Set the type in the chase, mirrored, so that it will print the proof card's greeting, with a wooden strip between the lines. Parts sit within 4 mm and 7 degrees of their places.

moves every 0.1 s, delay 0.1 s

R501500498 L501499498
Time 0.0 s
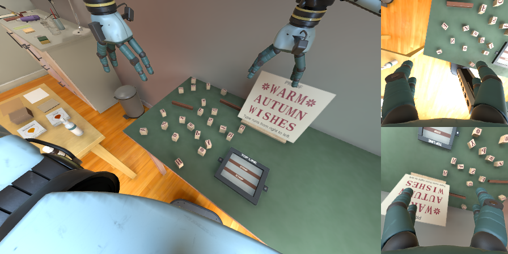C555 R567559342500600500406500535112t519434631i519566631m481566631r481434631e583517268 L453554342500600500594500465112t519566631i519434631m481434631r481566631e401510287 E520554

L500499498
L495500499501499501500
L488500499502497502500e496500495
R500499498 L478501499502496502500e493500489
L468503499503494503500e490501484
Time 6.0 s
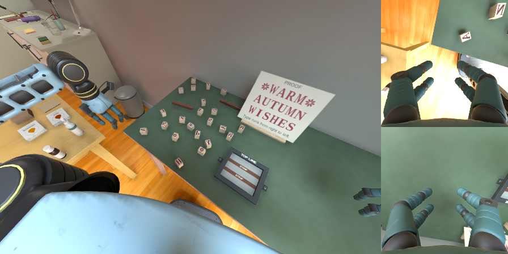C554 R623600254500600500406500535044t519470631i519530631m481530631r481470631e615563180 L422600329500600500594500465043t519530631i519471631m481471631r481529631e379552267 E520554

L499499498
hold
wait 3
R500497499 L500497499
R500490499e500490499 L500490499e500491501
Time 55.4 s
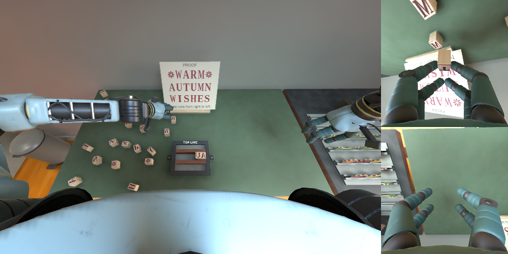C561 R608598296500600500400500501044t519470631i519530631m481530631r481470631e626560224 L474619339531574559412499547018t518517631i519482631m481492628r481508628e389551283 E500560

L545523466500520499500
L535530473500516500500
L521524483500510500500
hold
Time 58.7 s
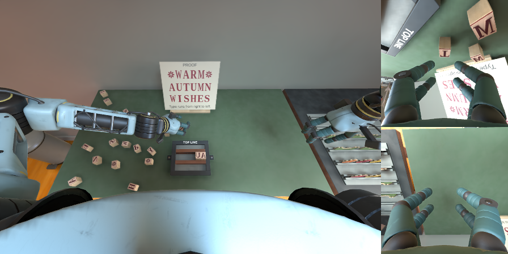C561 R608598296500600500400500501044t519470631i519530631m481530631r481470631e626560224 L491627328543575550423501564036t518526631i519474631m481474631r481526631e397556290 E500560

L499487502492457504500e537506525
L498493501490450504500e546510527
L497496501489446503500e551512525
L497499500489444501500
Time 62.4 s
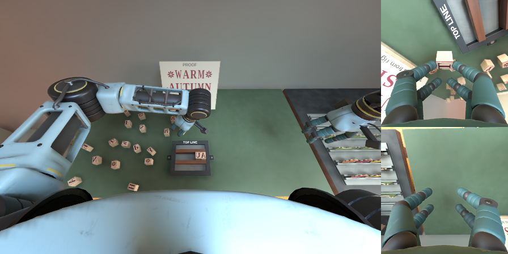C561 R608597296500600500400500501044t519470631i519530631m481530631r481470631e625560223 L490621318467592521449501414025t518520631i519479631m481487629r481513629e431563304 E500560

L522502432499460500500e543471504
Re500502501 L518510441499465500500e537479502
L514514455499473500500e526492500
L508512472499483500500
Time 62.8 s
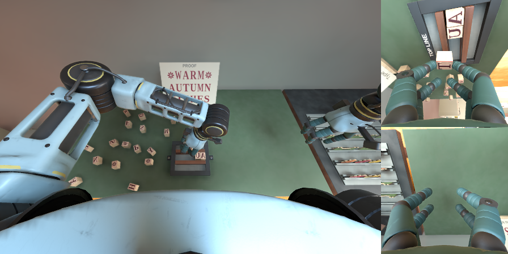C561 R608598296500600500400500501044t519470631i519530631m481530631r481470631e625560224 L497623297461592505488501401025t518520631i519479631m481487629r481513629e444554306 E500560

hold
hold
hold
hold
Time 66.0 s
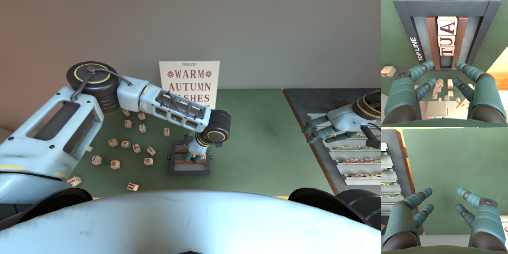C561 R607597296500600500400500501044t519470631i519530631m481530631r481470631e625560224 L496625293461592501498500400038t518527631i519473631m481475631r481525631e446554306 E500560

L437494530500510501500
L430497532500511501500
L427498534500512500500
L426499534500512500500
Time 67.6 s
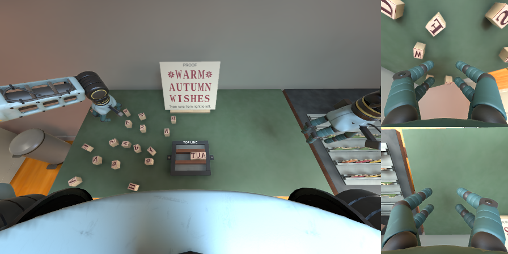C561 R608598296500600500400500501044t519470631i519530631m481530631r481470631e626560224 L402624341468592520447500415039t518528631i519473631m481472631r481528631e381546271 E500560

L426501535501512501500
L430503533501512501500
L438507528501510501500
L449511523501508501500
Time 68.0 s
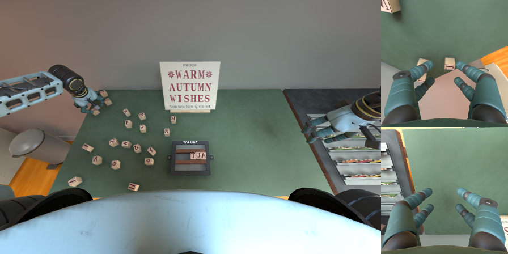C561 R608598296500600500400500501044t519470631i519530631m481530631r481470631e626560224 L378625353471593524435500424039t518528631i519473631m481472631r481528631e380547269 E500560

L465511516502506501500
L480508509
hold
hold
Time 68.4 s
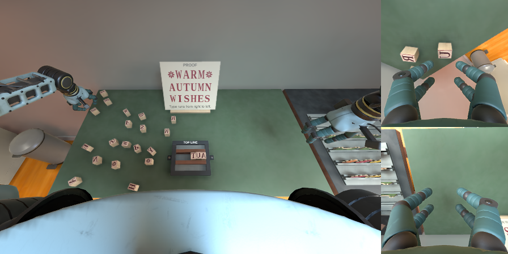C561 R608598296500600500400500501044t519470631i519530631m481530631r481470631e626560223 L367628359473592527430500428039t518528631i519473631m481472631r481528631e382550272 E500560

hold
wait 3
L501499499
hold
L501499499
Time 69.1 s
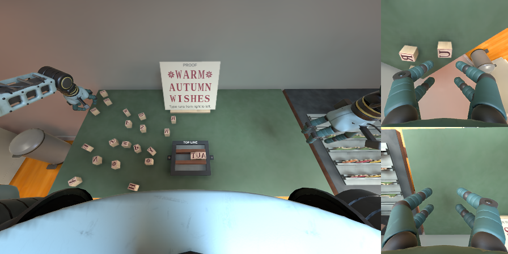C561 R608598296500600500400500501044t519470631i519530631m481530631r481470631e626560223 L366628359472592528430500428039t518528631i519473631m481472631r481528631e382550272 E500560

hold
hold
L501508498
L502515496
L502519496
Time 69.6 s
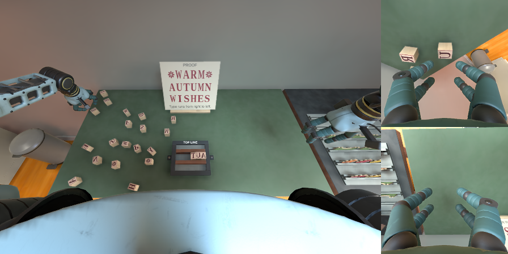C561 R608598296500600500400500501044t519470631i519530631m481530631r481470631e626560224 L367630359472592528430500428039t518528631i519473631m481472631r481528631e382550272 E500560

L502517498
L501512499
Lt500495500i500505500m500505500r500494500e503498506
L500502499
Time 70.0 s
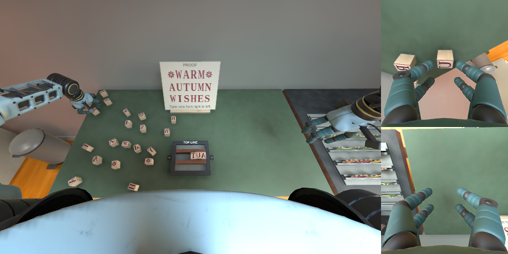C561 R608598296500600500400500501044t519470631i519530631m481530631r481470631e626560223 L367635358472592528430500428039t518528631i519473631m481472631r481528631e383552274 E500560

Lt500495500i500505500
Lt500495500i500505500m500504500r500494500
Lt500495500i500505500m500504500
Lt500499500i500501500m500504500
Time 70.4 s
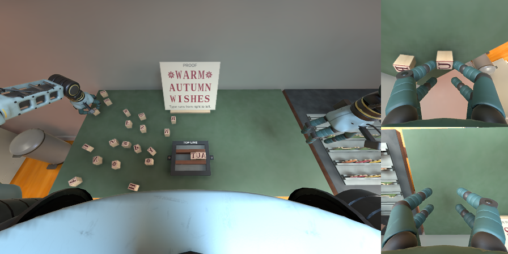C561 R608598296500600500400500501044t519470631i519530631m481530631r481470631e626560223 L367636358472592528430500428028t518522631i519478631m481478631r481521631e383551274 E500560

Lt500497499i500506498m500503499r500496498
Lt500495498i500510497m500506498r500493497
R498500500500499500500i500499500m500499500r500501500 L500499499
R489505504502491500500t500504500i500493499m500493499r500507499 L500492499t500494498i500510497m500506498r500494498
R478510510505482500500t500501500i500499500m500499500r500501500 L500484499m500503499
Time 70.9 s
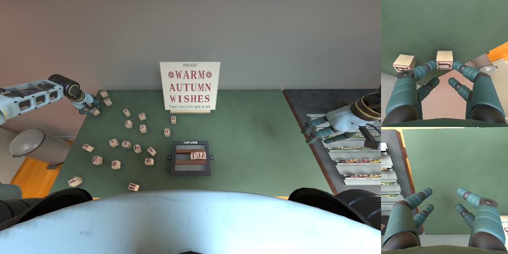C561 R608598296500600500400500501044t519470631i519530631m481530631r481470631e626560223 L367636358472592528430500428025t518521631i519479631m481484629r481514629e383551274 E500560

R465516517507472501500t500504499i500494499m500494499r500506499 L500474499r500498500
R454521522509464503500t500500501i500501500m500501500r500499500e504493519 L502468498
R446524525510458505500t500500501 L513468492499498500500
R442525526511455506500t500499500 L526472485499496500500
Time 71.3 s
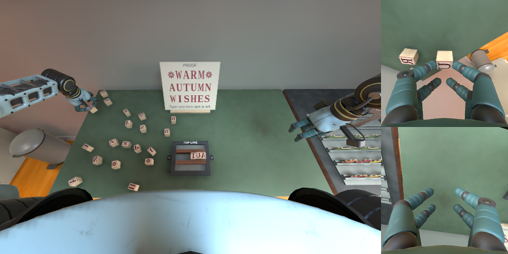C561 R598603301499600506404500473036t519473631i519526631m481526631r481474631e627558228 L367629358472592528430501428025t518521631i519479631m481486629r481511629e382549272 E500560

R441525526510453507500 L542479478500493500500
R440525525510453509500 L554485471500490500500
R439525524508453510500 L563491467500489500500
R439525524507453512500 L568496465499488500500
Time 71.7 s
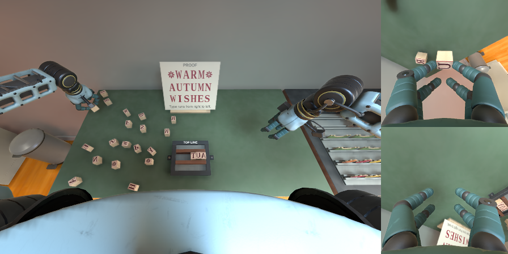C561 R578611311487598513431500427039t519472631i519527631m481527631r481473631e628552240 L379621352470592526435500424025t518521631i519479631m481486629r481511629e379547267 E500560

R441524523506454512500 L569499464499488500500e504495508
R445522521504458512500 L570500463499487499500e508495516
R453518516503465510500 L570500462500487499500e512494522
R463514512502472508500e481501541 L570500462500488499500e516495527
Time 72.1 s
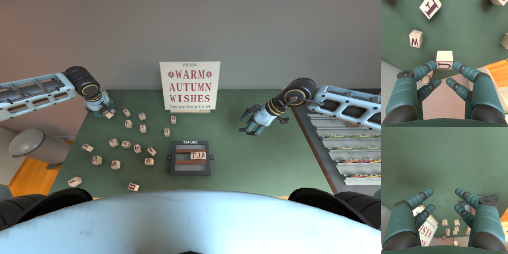C561 R558619319469595506478499402039t519472631i519527631m481527631r481473631e624545261 L402620340467592521447500415025t518521631i519479631m481486629r481511629e380546268 E500560

R477509507502483506500 L570500462499488500500e519495532
L571500462499488499500e525497537
L571500462499487500500e532497542
L571501461499487499500e538499543
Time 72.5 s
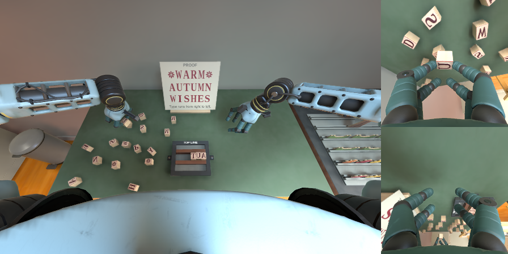C561 R548623322461592499503500400039t519472631i519527631m481527631r481473631e619546271 L425619328464592517459501409025t518521631i519479631m481486629r481511629e386544277 E500560

L570501462499488499500
L570501462499488499500
L570500462499488500500
L571500462499488499500
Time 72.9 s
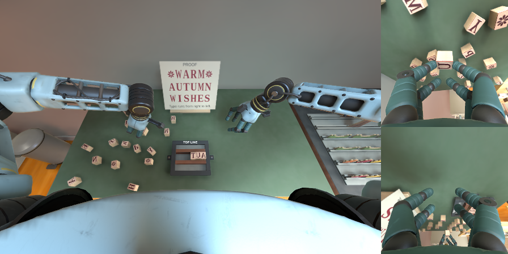C561 R548623322461592499503500400039t519472631i519527631m481527631r481473631e619546270 L449619315462592511473500404025t518521631i519479631m481486629r481511629e399544292 E500560

L571500461500488499500e566510532
L570501462500488499500
L567503463500488499500
L562507465499489499500
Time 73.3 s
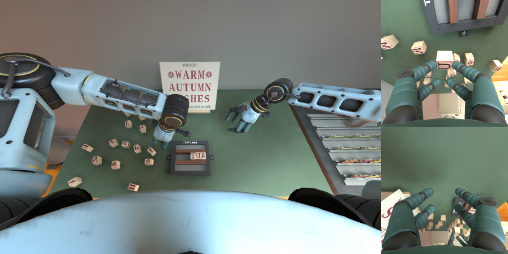C561 R548624322461592499503500400039t519472631i519527631m481527631r481473631e619546271 L472620303460592506486501401025t518521631i519479631m481486629r481511629e420548303 E500560

L552511470499491499500
L540515477499493499500
L525512485500495499500
R498499499
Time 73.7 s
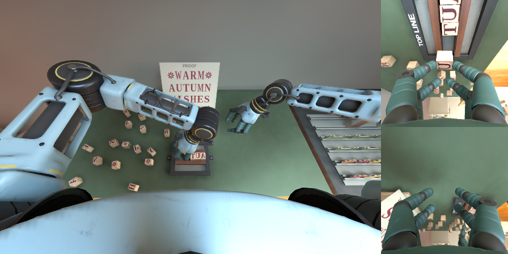C561 R548624322461592499503500400039t519472631i519527631m481527631r481473631e618546271 L490624293460592501497500400025t518521631i519479631m481486629r481511629e439554306 E500560

hold
hold
L500500499500500499500
hold
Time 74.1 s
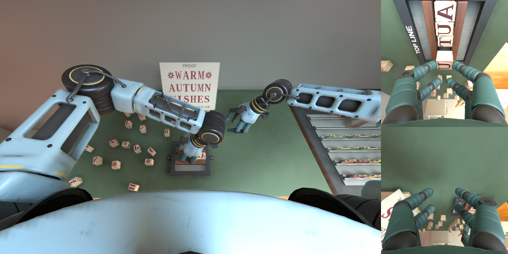C561 R547624322461592499503500400039t519472631i519527631m481527631r481473631e618546271 L493625291460592500500500400025t518521631i519479631m481486629r481511629e443556306 E500560

hold
hold
R499498498
hold
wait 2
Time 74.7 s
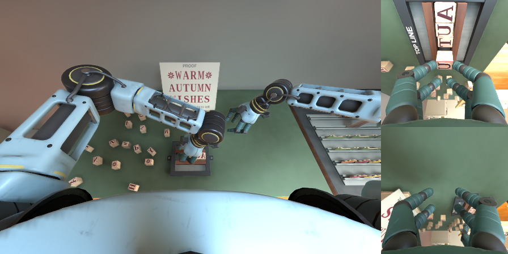C561 R547624322461592499503500400039t519472631i519527631m481527631r481473631e618546271 L494625291461592500500500400025t518521631i519479631m481486629r481511629e442556306 E500560

L499506499501500500500
L499512499502500501500
L499516498
L499516498
L500514499
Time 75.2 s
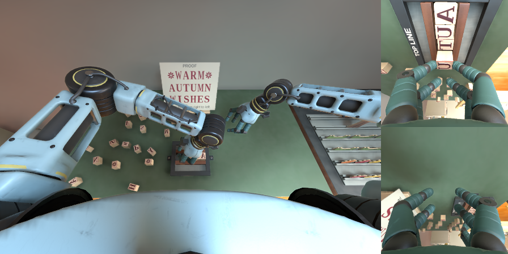C561 R547624322461592499503500400039t519472631i519527631m481527631r481473631e618546271 L494629291460592501500501400025t518521631i519479631m481486629r481511629e444558306 E500560

L501512499
L501510499
L501509499
L501506499
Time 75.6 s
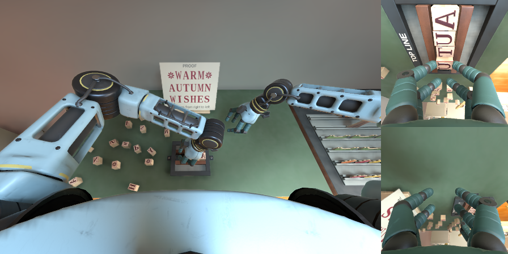C561 R547624322461592499503500400039t519472631i519527631m481527631r481473631e618546271 L494633291460592502500502400025t518521631i519479631m481486629r481511629e445560305 E500560

L500504499
hold
hold
hold
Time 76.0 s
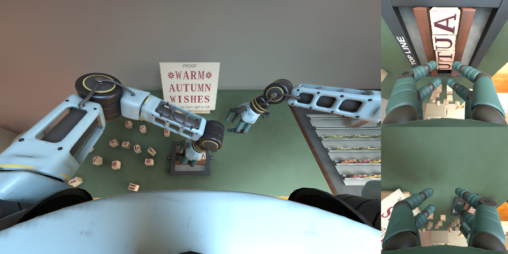C561 R547624322461592499503500400039t519472631i519527631m481527631r481473631e619546271 L494635291460592502500502400025t518521631i519479631m481486629r481511629e445561305 E500560

Lt500496499i500508498
Lt500499500i500503499
Lt500501500i500499500m500499500r500501500
Lt500503500i500497500m500497500r500503500
hold
Li500498500m500497500r500503500
L499499499i500499500
L499495499t500501500
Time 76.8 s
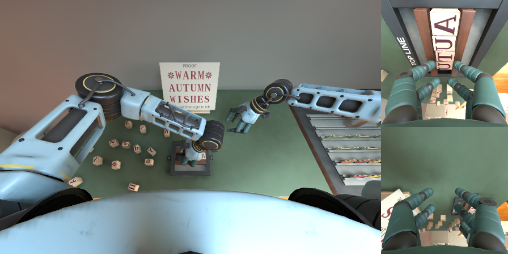C561 R547624322461592499503500400039t519472631i519527631m481527631r481473631e618546271 L494635291460592502500502400031t518524631i519476631m481483629r481514629e445561305 E500560

R497500499 L499489499m500498501r500503501
R487501499500499499500 L499482499t500499500m500496501r500507501
R473502499 L497477500t500503500i500496500m500491502r500512502
R457501499 L485478502500499500500
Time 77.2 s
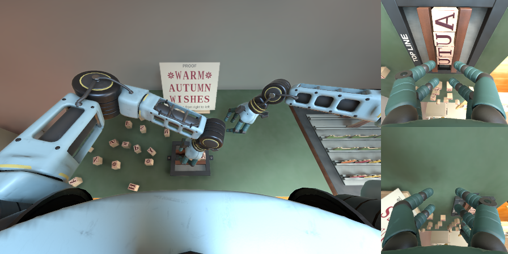C561 R545624322461592499503500400039t519472631i519527631m481527631r481473631e618546272 L494631291460592502500502400032t518524631i519476631m481481629r481518629e445560305 E500560

R445501499500500500500 L470482505500498500500m500493501r500508501
R436500499 L452488507500496500500m500496501e454487498
R432499499 L439493507500495500500e440486493
R430499498 L429496507499494500500t501501500e432485486
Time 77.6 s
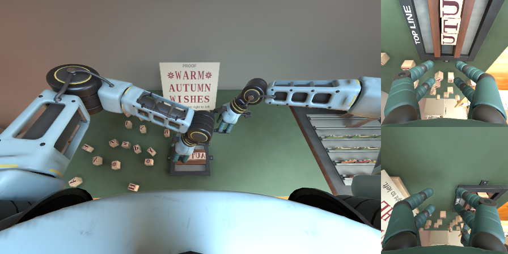C561 R527625322462592498504500400039t519472631i519527631m481527631r481473631e609545283 L484625293460592501502502400039t518527631i519472631m481473631r481527631e435556306 E500560

R429499498e449496537 L424498505499493500500
R429499497 L422499503499493500500
R429499498 L422499501499493501500
R430500498 L422500498500493501500
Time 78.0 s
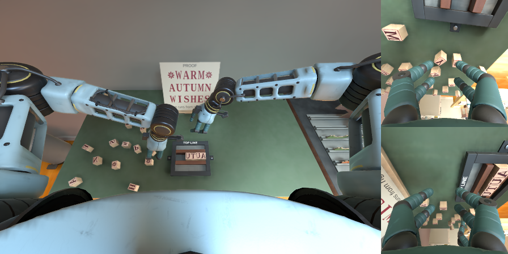C561 R504625322462592498504500400039t519472631i519527631m481527631r481473631e593544296 L459624295461592497510501401039t519528631i519472631m481473631r481527631e411550299 E500560

R430499498 L422500495500493501500
R434501498 L422499493500493501500
R438504498 L422499491499493501500
R449510499 L423500488499493501500
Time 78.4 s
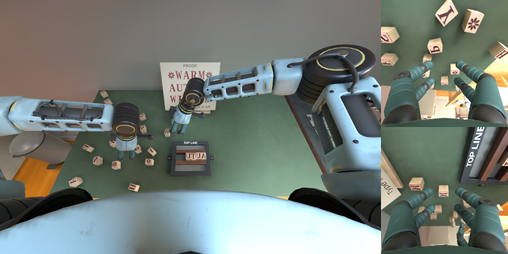C561 R481625322462592498504499400039t519472631i519527631m481527631r481473631e573545304 L433625295462592494518501402040t519528631i519472631m481473631r481527631e387548280 E500560

R461513499 L424501486499493501500
R477511499 L428502484500493501500
L433505483500494501500
L444510485500495501500
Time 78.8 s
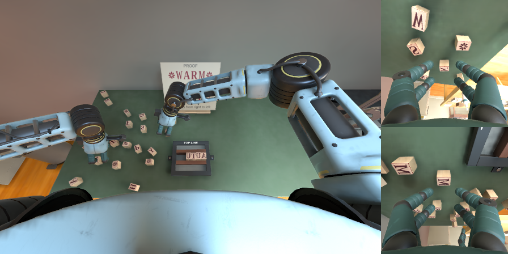C561 R468629322462592498504500400039t519472631i519527631m481527631r481473631e560550305 L408625291464593490526500404040t519528631i519472631m481473631r481527631e375551251 E500560

L456513487500496502500
L473511491
hold
hold
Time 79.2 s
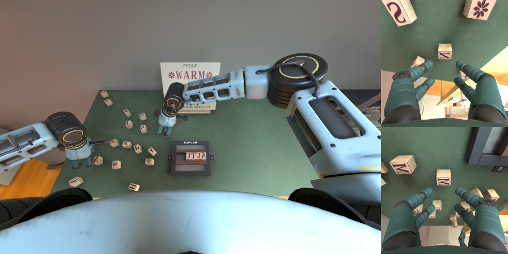C561 R468629322461592499504500400039t519472631i519527631m481527631r481473631e559550306 L394629287463592488531500405040t519528631i519472631m481473631r481527631e373553234 E500560

hold
L500499499500500500500
hold
hold
hold
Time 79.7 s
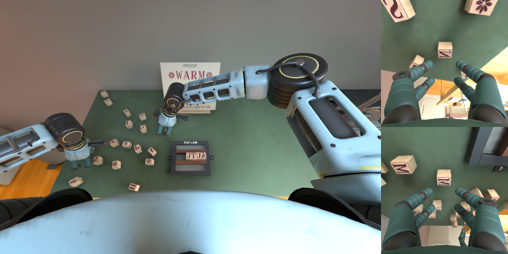C561 R468629322461592499504500400039t519472631i519527631m481527631r481473631e559550306 L393629287463592488531500405040t519528631i519472631m481473631r481527631e373553233 E500560

hold
hold
R502499500 L502499500
hold
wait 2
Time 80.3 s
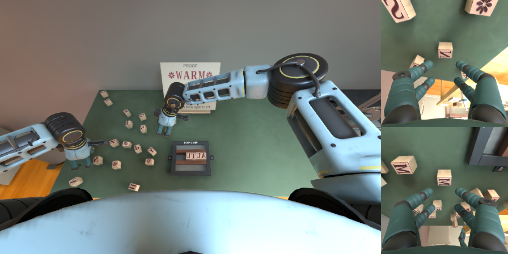C561 R468629322461592499504500400039t519472631i519527631m481527631r481473631e559550306 L393629287463592488531500405040t519528631i519472631m481473631r481527631e373553234 E500560

hold
R502508498
R502515498
R502519499
R501517499500499500500 L501499499
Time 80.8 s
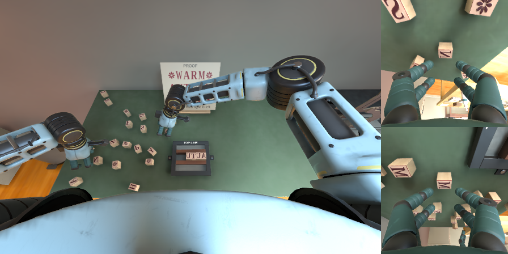C561 R469632322461592499504500400039t519472631i519527631m481527631r481473631e559552306 L393629287463592488531500405040t519528631i519472631m481473631r481527631e373553234 E500560

R501512499
Rt500504500i500496500m500496500r500504500
hold
R501501499t500504500i500496500m500496500r500504500
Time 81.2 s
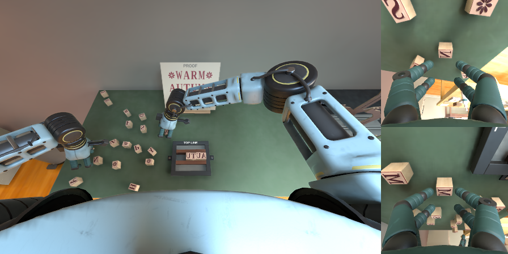C561 R469636322461592498504500400036t519474631i519526631m481526631r481474631e558554305 L393629287463592488531500405040t519528631i519472631m481473631r481527631e373553234 E500560

Rt500504500i500496500m500496500r500504500
R501500499t500504500i500496500m500496500r500504500
Rt500504500i500496500m500496500r500504500
Rt500501500i500498500m500499500r500501500
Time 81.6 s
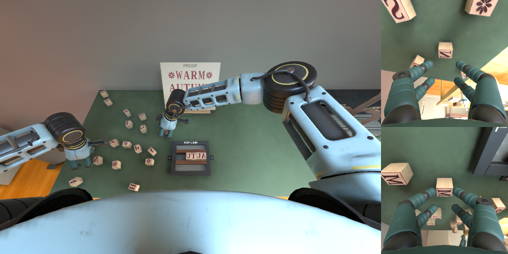C561 R469637322461592498504500400028t519478631i519522631m481521631r481479631e558555305 L393629287463592488531500405040t519528631i519472631m481473631r481527631e373553234 E500560

Rt500503499i500493498m500495498r500505498
R501498499t500504498i500492497m500494498r500506498
R501492499t500506498i500491497m500493498r500507498
R501484499i500492498
R501474499e503483501
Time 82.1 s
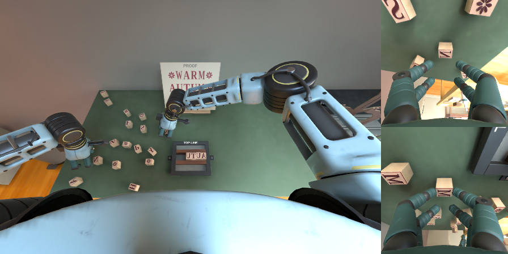C561 R469636322461592498504500400026t519479630i519521630m481516629r481484629e558554305 L393629287463592488531500405040t519528631i519472631m481473631r481527631e373553234 E500560

R501467498500499500500t500505499
R503467495500491500500
R506472490500480500500
R509479485500467500500
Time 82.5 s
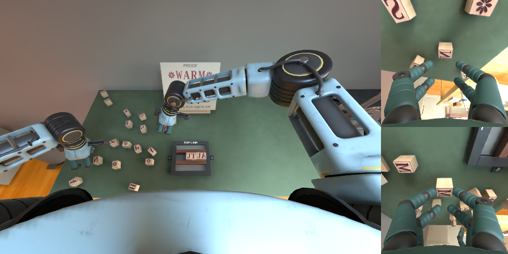C561 R469626322461592497507500400026t519479630i519521631m481513629r481487629e560548306 L393629287463592488531500405040t519528631i519472631m481473631r481527631e373553234 E500560

R512486481500458500500
R514492478499452500500
R515496476499448500500
R516498476499447501500
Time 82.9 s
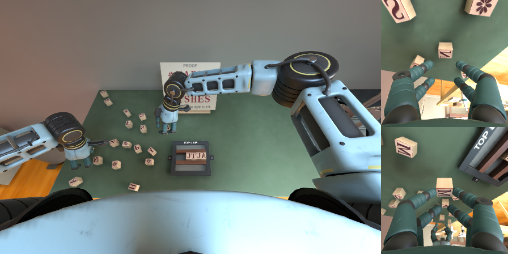C561 R472621316467592482548500413026t519479630i519521631m481513629r481487629e562550305 L393629287463592488531500405040t519528631i519472631m481473631r481527631e373553234 E500560

R517499477499446501500
R518499478500446500500
R518500478500446500500
R518499479500446500500
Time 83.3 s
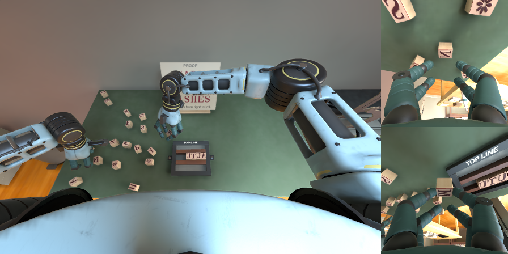C561 R478621308484592465591500458026t519479630i519521631m481513629r481487629e559553305 L393629287463592488531500405040t519528631i519472631m481473631r481527631e373553234 E500560

R518499480500446500500
R518499482500446500500
R518500482500446499500
R517500483500446499500
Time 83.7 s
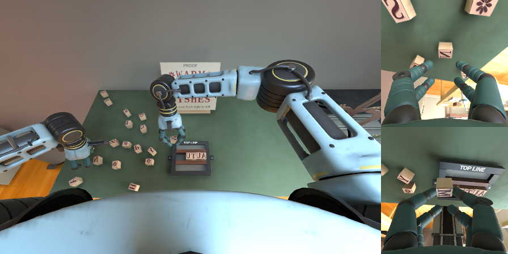C561 R484620301507592462598500520026t519479630i519521631m481513629r481487629e554553305 L393629287463592488531500405040t519528631i519472631m481473631r481527631e373553234 E500560

R517499483499446499500
R517499484499446500500e487489499
R517500485500447500500e490488499
R515502486500449500500e492491499
